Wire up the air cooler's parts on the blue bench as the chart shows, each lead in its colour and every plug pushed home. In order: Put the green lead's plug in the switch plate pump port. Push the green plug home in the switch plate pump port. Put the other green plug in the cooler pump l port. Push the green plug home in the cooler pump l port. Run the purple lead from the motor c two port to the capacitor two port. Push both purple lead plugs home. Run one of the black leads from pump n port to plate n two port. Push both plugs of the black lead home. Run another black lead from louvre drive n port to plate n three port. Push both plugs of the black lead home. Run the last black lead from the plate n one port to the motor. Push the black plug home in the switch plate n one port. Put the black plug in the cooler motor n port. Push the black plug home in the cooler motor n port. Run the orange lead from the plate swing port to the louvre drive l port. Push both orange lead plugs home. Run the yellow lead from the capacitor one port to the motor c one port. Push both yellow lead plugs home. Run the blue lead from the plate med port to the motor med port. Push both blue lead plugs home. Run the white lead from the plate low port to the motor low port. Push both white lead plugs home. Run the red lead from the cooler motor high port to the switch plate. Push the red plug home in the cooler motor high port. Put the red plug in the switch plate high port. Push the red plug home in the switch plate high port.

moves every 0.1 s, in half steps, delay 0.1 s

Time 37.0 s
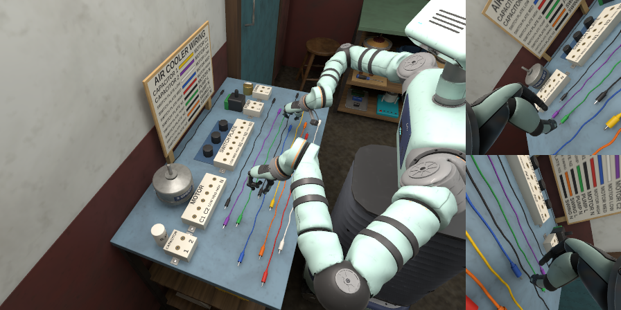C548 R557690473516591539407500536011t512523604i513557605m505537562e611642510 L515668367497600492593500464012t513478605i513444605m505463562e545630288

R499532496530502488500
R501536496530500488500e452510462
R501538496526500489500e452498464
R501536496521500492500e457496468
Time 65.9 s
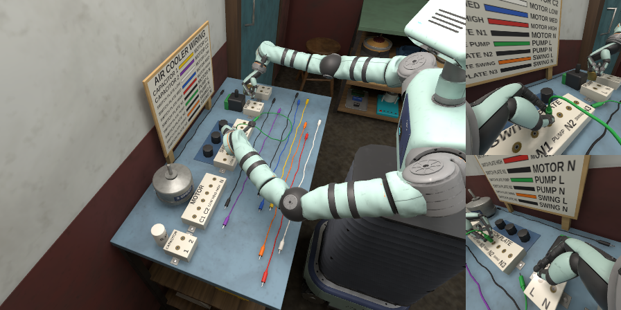C548 R516684503518565426407535508000t508538602i517538604m506536558e595646498 L499690451541571558580504440000t514469604i513450606m506462553e540660349

Lt501484494i502516494
Lt501485494
hold
Lt501485495
hold
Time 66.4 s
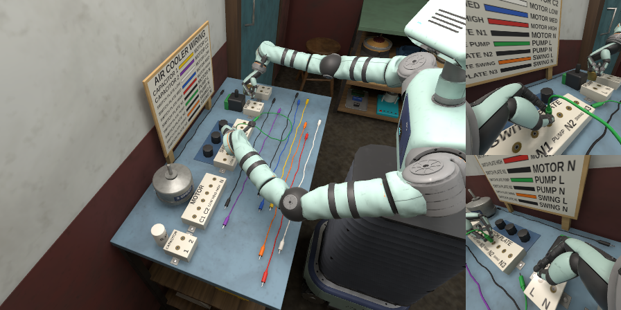C548 R516684503518565426407535508000t508538602i517538604m506536558e595646498 L499690451541571558580504440000t514469604i513450606m506462553e540660349

L504500499
L504502499
hold
L502504498
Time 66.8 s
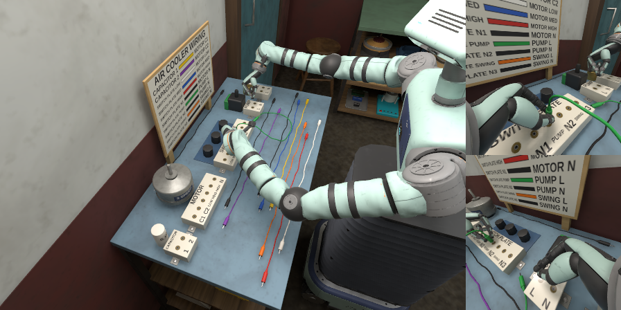C548 R516684503518565427407535508000t508538602i517538604m506536558e595646498 L499690451541571558580504440000t514469605i513450606m506462553e540660349

hold
hold
hold
hold
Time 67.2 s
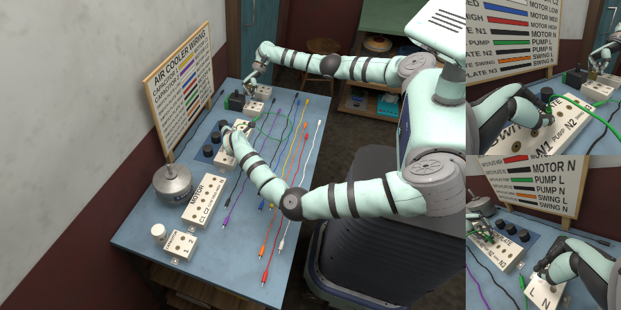C548 R516684503518565426407535508000t508538602i517538604m506536558e595646498 L499691451541571558580503440000t514469605i513450606m506462553e540661349

hold
Lt500485494
hold
hold
Lt500490497i502511497
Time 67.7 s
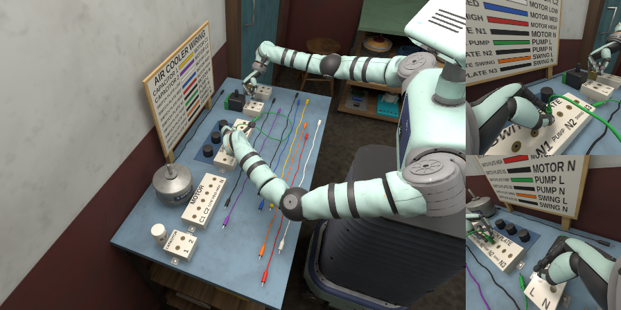C548 R516684503518565426407535508000t508538602i517538604m506536558e595646498 L499691451541571558580504440000t514469605i513450606m506462553e540661349

L504496497t500498499i500503499
L504494497t500501500i500499500
L504492499t500502500i500499500
L502488500500500498500i500498500
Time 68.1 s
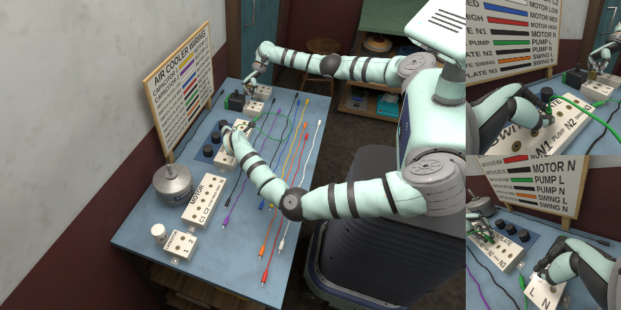C548 R516684503518565426407535508000t508538602i517538604m506536558e595646498 L499691451541571558580503440002t513470605i513449607m506462553e540661349

L502482500499500496500t501502500i500498500
L502480500499500496500t500505500i499495499m500500502
L502482500501500494500i500497499m500501504
L502486500t499503500i500499499m500501503
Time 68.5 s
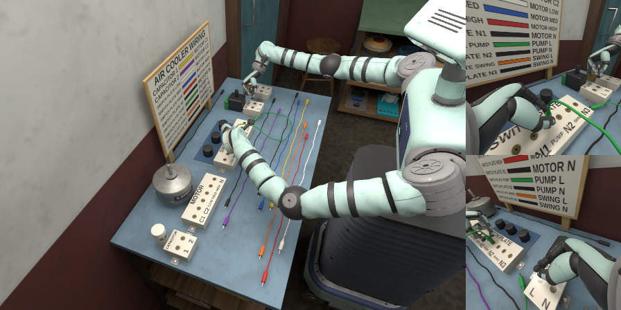C548 R516684503518565427407535508000t508538602i517538604m506536558e595646498 L499688452542570557580501440006t514473605i513446606m506462553e539659350

Lm500501505
L502496498m499500504
hold
Lm500499503
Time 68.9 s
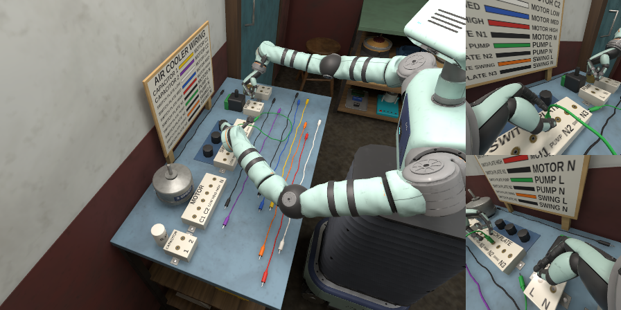C548 R516684503518565426407535508000t508538602i517538604m506536558e595646498 L499687452544569558580500440009t513476605i513445606m505464559e539659350

Li500501500m500500502
Lm500500502
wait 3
Ri500502501
Lt500498500i500502500
Lt500494500i501506500
Rt502501500m500500499
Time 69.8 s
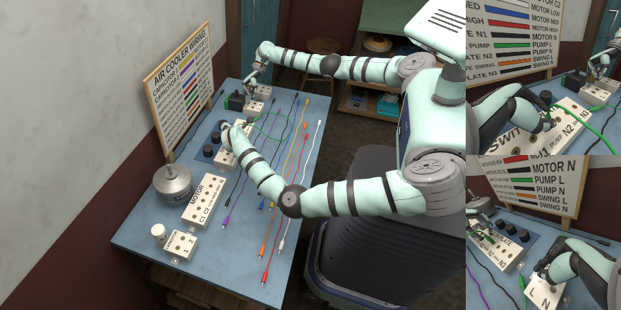C548 R516684503518565426407535508000t508538602i517539604m506536558e595646498 L499687452544569558580500440006t513474605i513448606m505463562e539659350

Lt500494500i501506500
Lt500494500i500506500
Lt500494500i500506500
Lt500497499i500503499
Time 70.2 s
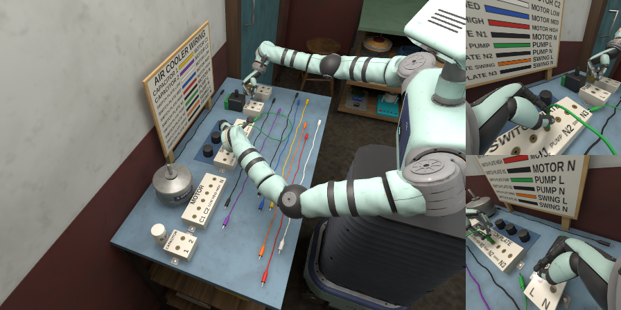C548 R516684503518565426407535508000t508539602i517539604m506536557e595646498 L499687452544569558580500440000t513469605i513452606m505463562e539659350

Lt500493497i501507497m500500499
Lt501489495i502510495m500500497
Lt501486496i502511496
Lt501485496i502512496m500500497
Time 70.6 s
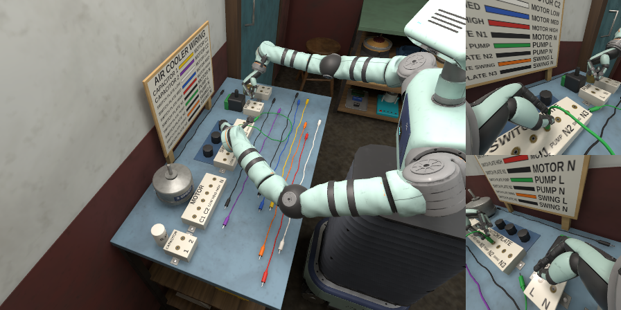C548 R516684503518565426407535508000t508539602i517539604m506536557e595646498 L499687452544569558580500440000t513469605i514455606m505463560e539659350

Lm500500497
L502496498i502513495
Lt501485495i502514495m500500497
hold
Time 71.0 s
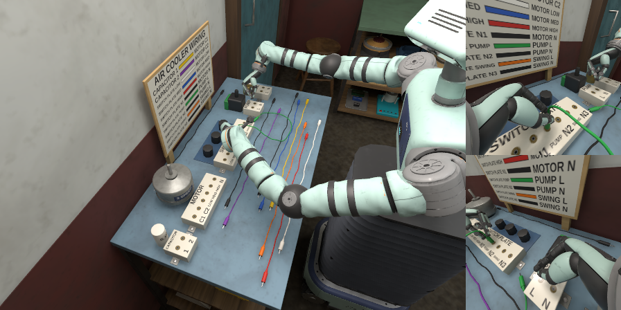C548 R516684503518565426407535508000t508539602i517539604m506536557e595646498 L499687452544569558580500440000t513468605i514455606m505463557e539658350

L504502497m500500498
L504510497m500500498
L504516497
L504522497
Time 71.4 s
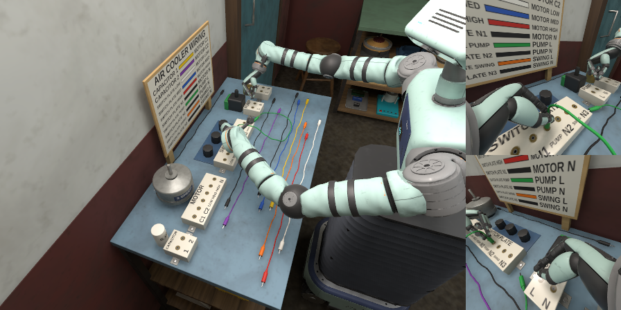C548 R517684502518565427407535508000t508539602i517539604m506536557e595645498 L499688452544569558580500440000t514468605i513454606m505463555e539659350

L502524498m500499498
L502520498
hold
hold
hold
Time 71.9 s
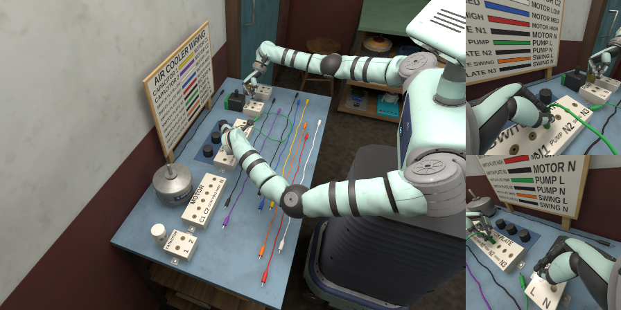C548 R517684502518565427407535508000t508539602i517539604m506536557e594645497 L499689452544568559580501440000t514468605i513454606m505462552e540660351

L503518495
L505520495
hold
L501522496
hold
L500524498
L502524500
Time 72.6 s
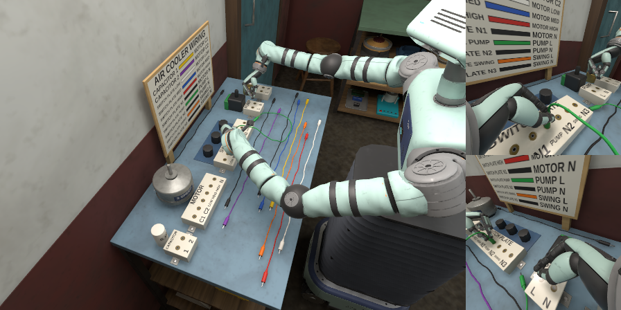C548 R517684502518565427407535508000t508539602i517539604m506536557e594645497 L499689452543568559580501440000t515468605i513454606m505462552e540660351

Ri501501500 L506524497
hold
Rt502500500
hold
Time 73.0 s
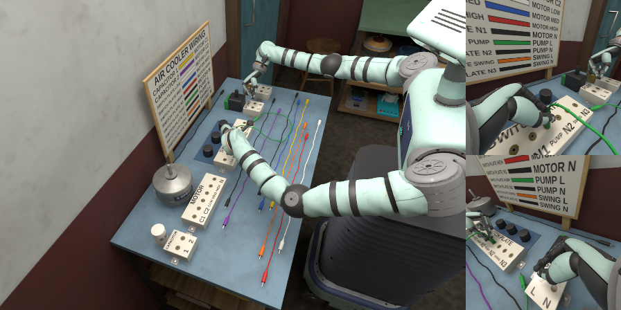C548 R517684502518565427407535508000t508539602i518539604m506536557e594645497 L499689452543568559580501440000t515468605i514455606m505462552e540660351

hold
R504492497502494502500t501498501i500502501
R509484494505488507500t501490502i499509503m500500502
R515476491509480513500t502482502i499517503m500500504
